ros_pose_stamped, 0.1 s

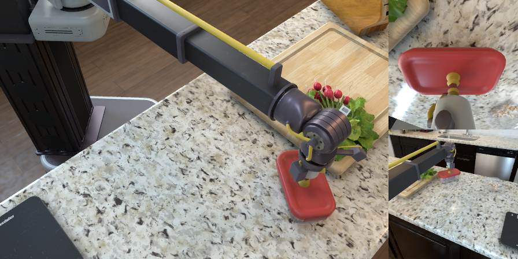R 729 -690 56, 0 0 -100, 39 -92 0, 0. Camera 507 -1123 784, -3 62 -78, 100 5 0
pose: {position: {x: 0.7285, y: -0.6904, z: 0.0564}, orientation: {x: -0.980, y: -0.199, z: -0.002, w: 0.000}}
gripper: {position: 0.0000}

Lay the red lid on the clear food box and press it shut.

pose: {position: {x: 0.7286, y: -0.6904, z: 0.0583}, orientation: {x: -0.980, y: -0.199, z: -0.002, w: 0.000}}
gripper: {position: 0.0400}
